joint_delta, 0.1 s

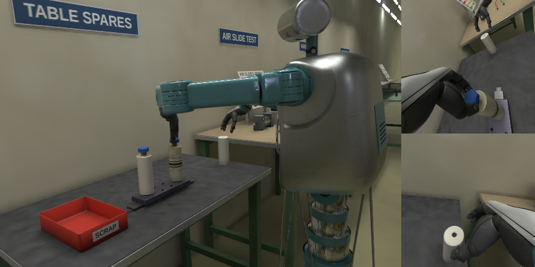R joints 51 50 -42 108 -144 72 -98, 587 -258 187, 22 39 -90, 87 -49 0, 80, tips 15 -1 124, 21 94 125, 4 94 125. L joints 95 44 -88 89 93 -53 -9, 578 163 216, 0 1 -100, -62 78 0, 31, tips 14 -24 124, 21 -69 125, 4 -69 125. Torso joints 291. Camera -267 1068 472, 60 -77 -19, -79 -61 -5

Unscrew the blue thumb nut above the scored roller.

R500500500500500501500499t500500501i500500500m500500500 L529507457594291486885486t502490498i500506499m500502499
